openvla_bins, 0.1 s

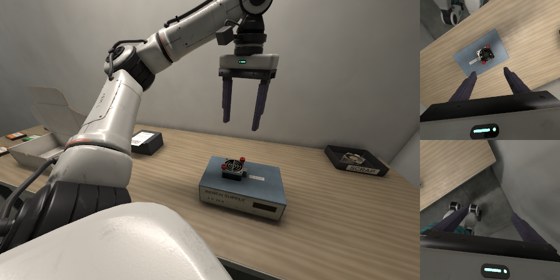R 448 160 -88, 0 86 50, 58 41 -70, 128. L 87 -53 405, 0 86 51, -79 -31 53, 80. Base. Head 54 30. Camera 400, 0 -86 -50

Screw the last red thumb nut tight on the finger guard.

128 128 128 128 128 128 255 128 128 128 128 128 128 160 128 128 128 128 128
